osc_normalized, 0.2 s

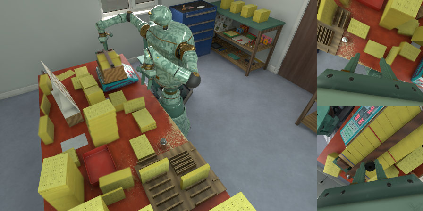R 318 -559 337, 0 0 -100, 66 75 0, 27. L 409 242 410, 25 0 -97, 0 -100 0, 58. Base. Camera 920 1106 1156, -42 -60 -68, -80 60 -4

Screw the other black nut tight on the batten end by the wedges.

[-0.046, -0.253, -0.001, 0.012, -0.004, 0.155, 1.00, 0.000, 0.000, 0.000, 0.000, 0.000, 0.000, -0.06, 0.000, 0.000, 0.000]
